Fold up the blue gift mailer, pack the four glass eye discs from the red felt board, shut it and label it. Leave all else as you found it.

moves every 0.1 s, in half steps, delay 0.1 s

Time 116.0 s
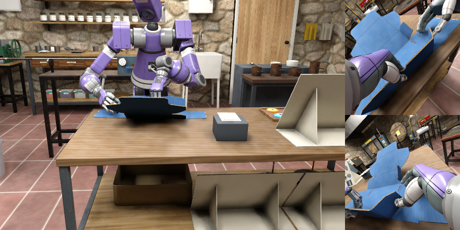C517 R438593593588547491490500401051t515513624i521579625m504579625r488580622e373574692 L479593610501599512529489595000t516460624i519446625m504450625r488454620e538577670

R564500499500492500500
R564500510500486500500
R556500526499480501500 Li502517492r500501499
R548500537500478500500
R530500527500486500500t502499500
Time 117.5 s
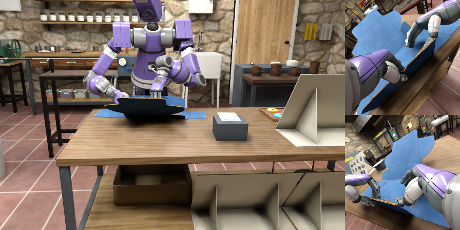C517 R455593600588547505506500400049t516515625i521579625m504579625r488580622e377576688 L480593610501599512529488595000t516461624i521447625m505450625r488454620e538577670

R431494493t501478498i500513500m500513500r500513500 Li500514494
R408490492497500500500t500473497i500516500m500516500r500515500
R401486494494500497500t500475496i500513500m500513500r500513500 L500510500500500500500
R401478494490500496500t499489499e481486524 L499494499492494500500i498512495
R401474494489498497500t498504502e490492521 L499474496482490501500
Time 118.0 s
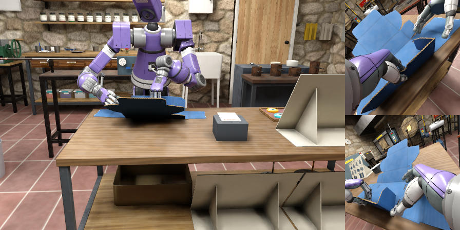C517 R432589598589546503506495400096t517483621i521599625m504598625r488599622e369570692 L480592610501600510527490596000t516460624i523447625m505450625r488454620e538577670

R405478487487498496500t499510503 L499460490479490501500
R407486474487498496500t499509502 L501458487486492500500
R415496454487498496500 L500458480492494500500
R424506437489498497500 L502460476
R433514432489498497500 L502476484
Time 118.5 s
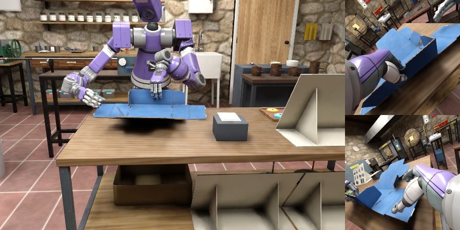C517 R411586591590543500508484402090t515494624i521599625m504599625r488600622e370570689 L480582606500600498521502598000t516459624i522446625m505449626r487452621e537575668

R441522437489498497500 L500492494i498513494r501505498
R454544459492500497500
R472558486
R484544498
hold
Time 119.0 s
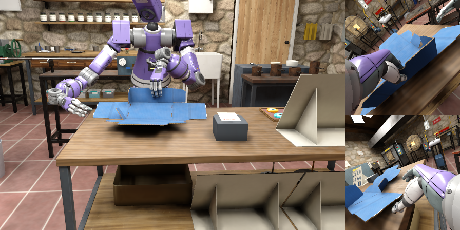C517 R398596580592540498508477403090t515495624i521599625m504599625r488600622e376570671 L480580604500600498521502598000t516459624i522446625m505449626r487452621e536574666

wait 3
Lt496472486i498514494r502506497
hold
R501500501
Lr501505497
hold
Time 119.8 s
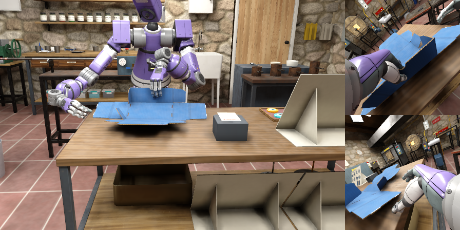C517 R398596580591541498508478403090t515495624i521599625m504599625r488600622e376570671 L480580604500600498521502598000t516459624i522446625m505449626r488452621e536574666

hold
R534500514500504500500
R565500529500508500500
R576500523
R566498505501504499500e510516524 L500504503
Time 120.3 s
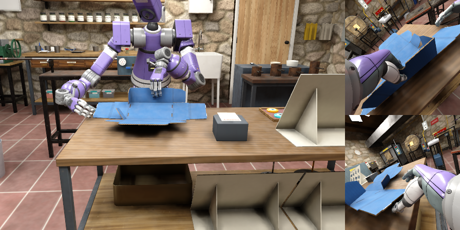C517 R409596584591541495504478403090t515495624i521599625m504599625r488600622e378575681 L480580605500600498521502598000t516459624i522446625m505449626r489452621e536574666

R540494489507504493500 L500520514500504500500
R516490485514506489500 L500538528503506500500
R502486482518508487500 L500544525506506500500r500503498
R499486482518508487500 L501544510511504500500
R499486482518508487500 L500542492517502500500
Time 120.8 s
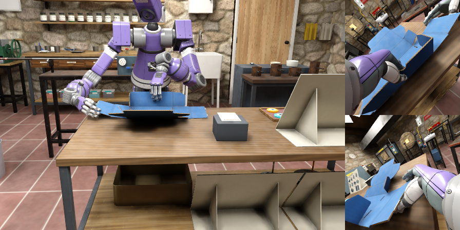C517 R414593580594534494498490401090t515494624i521599625m504599625r488600622e378575679 L480589609500600502524498597000t516459624i522445625m505449625r488454619e538577671

R500488483518508487500 L499536482523502500500
R500494489t501500500 L500520486
Li498516493r500500501
R500500500501502499500t502500501
Rt503501501 L500510500501500499500
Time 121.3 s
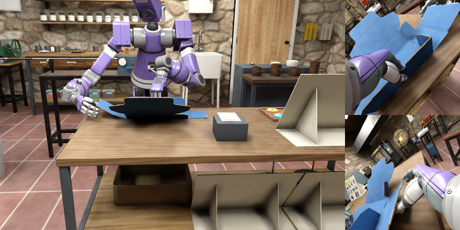C517 R414591578596528493493498400091t514494624i521599625m504599625r488600622e377574678 L479593607500599511525489596000t516459624i520446625m505450625r488454620e536576669

R501500499500500500500 Lt496472486r500502499
hold
R506494497499498501500
R528466497487492504500 L501510501501494499500
R555436496475486506500 L501512501500488500500
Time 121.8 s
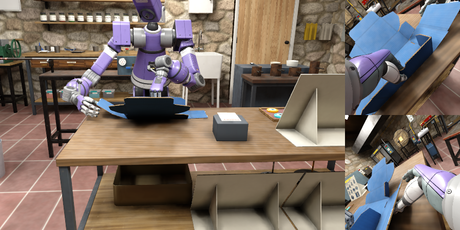C517 R416589577595529494496494400091t515494625i521599625m504599625r488600622e377574678 L479593607500599512523489597000t516460624i520446625m505450625r488454620e536576668

R574428498472488503500 L501512501500490500500
R576438500476492498500t502501500
R579452503480496494500t502501500
R582466503487500493500
R585482503493502493500e527516502
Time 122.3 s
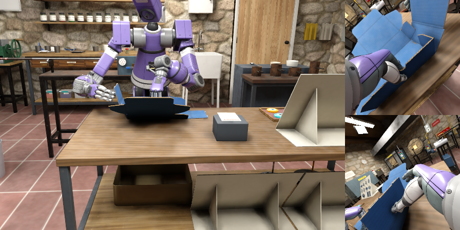C517 R437573578596527495502474403090t517494625i521599625m504599625r488600622e383577676 L479593607500599511519489597000t515460624i520446625m505449625r488454620e535577669

R575494502499502493500
R514508500506504494500t500501500
R451518495510504499500t499501500
R417530487514504500500
R414534475517504500500t499500500
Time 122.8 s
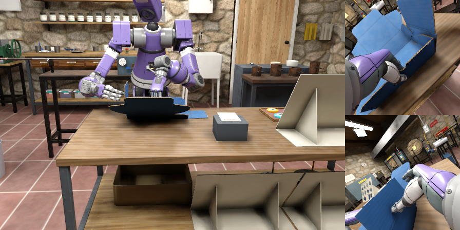C517 R436575577597525494499479402090t516495624i521599625m504599625r488600622e383577677 L479593607500599511519489597000t515460624i520446625m505449625r488454620e535577669

R421544466520506500500t499500500 L501512501
R427550460521506502500
R434558453523506503500
R445556453521506504500
R468536470t500499500
